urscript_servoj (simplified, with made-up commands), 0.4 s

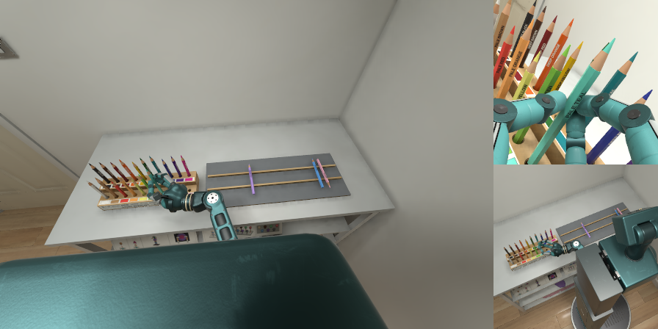R joints -109 17 78 88 -67 6, -263 486 137, -72 69 0, 69 72 0, 8, tips 0 -19 152, 8 4 152, -8 4 152. Torso joints 569. Base. Head 85 52. Camera 37 75 717, 5 61 -79, 100 -9 0
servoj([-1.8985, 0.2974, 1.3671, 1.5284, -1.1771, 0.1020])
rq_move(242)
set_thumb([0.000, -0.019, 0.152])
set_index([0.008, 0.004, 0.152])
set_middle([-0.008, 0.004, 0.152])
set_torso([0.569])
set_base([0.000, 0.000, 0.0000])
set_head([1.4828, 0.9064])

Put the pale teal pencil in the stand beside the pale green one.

servoj([-1.8988, 0.3006, 1.2935, 1.5479, -1.1749, 0.0302])
rq_move(255)
set_thumb([0.000, -0.013, 0.149])
set_index([0.006, 0.003, 0.150])
set_middle([-0.004, 0.003, 0.150])
set_base([0.000, 0.000, -0.0002])
set_head([1.4812, 0.9071])
